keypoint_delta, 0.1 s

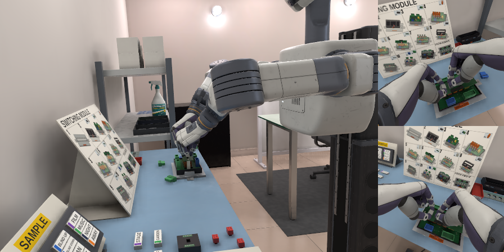R -28 260 1000, 13 86 -49, -99 7 -14, 0, tips 16 40 125, 17 50 125, 6 44 67, -10 42 59, -22 41 54. L -21 270 969, -4 89 45, 99 -2 12, 1, tips 15 -36 124, 16 -59 125, 7 -44 67, -10 -40 59, -21 -40 54. Base. Camera 351, -1 18 98, 100 6 0

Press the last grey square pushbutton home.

R500511499501501501501501501t500509497i501494498m500500500r500500500l500500500 L498501500497499499505499500t501489497i502510496m500500498r500499498l500500498
